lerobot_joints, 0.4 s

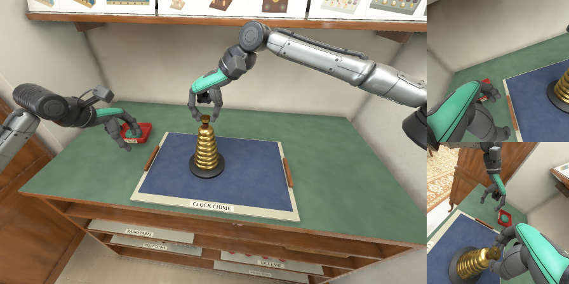R joints 101 32 -83 86 104 -64 -20, 559 -4 217, -1 0 -100, 32 95 0, 23, tips 15 26 124, 24 66 126, 7 64 125, -10 40 66, -22 39 59. L joints 38 47 -18 113 53 -80 37, 555 221 146, -1 -29 -96, -100 0 1, 59, tips 15 -10 124, 24 -84 126, 6 -84 125, -10 -40 66, -21 -39 59. Torso joints 245. Base. Camera 164 -4 484, 73 -4 -68, -5 -100 1
{"right_j1.pos": 100.7, "right_j2.pos": 32.2, "right_j3.pos": -82.5, "right_j4.pos": 85.7, "right_j5.pos": 103.9, "right_j6.pos": -64.1, "right_j7.pos": -19.5, "right_grip.pos": 24, "right_thumb_x.pos": 15.2, "right_thumb_y.pos": 26.4, "right_thumb_z.pos": 124.4, "right_index_x.pos": 23.9, "right_index_y.pos": 65.8, "right_index_z.pos": 125.7, "right_middle_x.pos": 6.6, "right_middle_y.pos": 64.0, "right_middle_z.pos": 125.0, "right_ring_x.pos": -10.2, "right_ring_y.pos": 40.2, "right_ring_z.pos": 65.8, "right_little_x.pos": -21.6, "right_little_y.pos": 39.0, "right_little_z.pos": 59.2, "left_j1.pos": 38.3, "left_j2.pos": 47.5, "left_j3.pos": -17.8, "left_j4.pos": 112.7, "left_j5.pos": 53.2, "left_j6.pos": -80.3, "left_j7.pos": 37.4, "left_grip.pos": 62, "left_thumb_x.pos": 14.5, "left_thumb_y.pos": -9.9, "left_thumb_z.pos": 124.4, "left_index_x.pos": 23.7, "left_index_y.pos": -84.2, "left_index_z.pos": 125.9, "left_middle_x.pos": 6.1, "left_middle_y.pos": -84.0, "left_middle_z.pos": 125.4, "left_ring_x.pos": -10.1, "left_ring_y.pos": -40.1, "left_ring_z.pos": 65.9, "left_little_x.pos": -21.5, "left_little_y.pos": -39.0, "left_little_z.pos": 59.4, "t1.pos": 245.1, "forward.pos": 0.0, "left.pos": 0.0, "turn_left.pos": 0.0}

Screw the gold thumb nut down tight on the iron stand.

{"right_j1.pos": 101.6, "right_j2.pos": 32.9, "right_j3.pos": -83.8, "right_j4.pos": 87.8, "right_j5.pos": 101.2, "right_j6.pos": -62.5, "right_j7.pos": -13.2, "right_grip.pos": 6, "right_thumb_x.pos": 16.2, "right_thumb_y.pos": 45.1, "right_thumb_z.pos": 118.7, "right_index_x.pos": 22.7, "right_index_y.pos": 56.7, "right_index_z.pos": 122.6, "right_middle_x.pos": 5.6, "right_middle_y.pos": 57.9, "right_middle_z.pos": 122.0, "right_ring_x.pos": -10.2, "right_ring_y.pos": 40.2, "right_ring_z.pos": 61.8, "right_little_x.pos": -20.3, "right_little_y.pos": 39.9, "right_little_z.pos": 55.8, "left_j1.pos": 38.2, "left_j2.pos": 47.5, "left_j3.pos": -17.7, "left_j4.pos": 112.8, "left_j5.pos": 53.2, "left_j6.pos": -80.3, "left_j7.pos": 37.4, "left_grip.pos": 62, "left_thumb_x.pos": 14.7, "left_thumb_y.pos": -9.1, "left_thumb_z.pos": 124.4, "left_index_x.pos": 23.7, "left_index_y.pos": -84.3, "left_index_z.pos": 125.9, "left_middle_x.pos": 6.1, "left_middle_y.pos": -84.1, "left_middle_z.pos": 125.4, "left_ring_x.pos": -10.1, "left_ring_y.pos": -40.1, "left_ring_z.pos": 66.0, "left_little_x.pos": -21.1, "left_little_y.pos": -39.3, "left_little_z.pos": 58.6, "t1.pos": 245.1, "forward.pos": 0.0, "left.pos": 0.0, "turn_left.pos": 0.0}
